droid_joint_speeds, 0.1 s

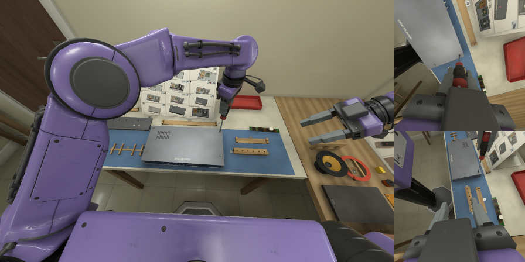R joints 126 101 76 116 -6 -115 -24, 361 -333 259, 3 71 -71, 100 -3 0, 55. L joints 135 -16 45 64 4 -88 132, 498 -98 206, 0 0 -100, 83 -56 0, 30. Torso joints 665. Base. Head 2 55. Camera 121 2 590, 57 2 -82, 4 -100 0

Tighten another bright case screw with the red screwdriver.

[0.00, 0.00, 0.00, 0.00, 0.00, -0.01, 0.00, 0.41, -0.29, 0.17, 0.44, -0.04, -0.51, -0.22, -1.72, 0.78, 0.000, 0.000, 0.000, 0.00, 0.00, 0.00]
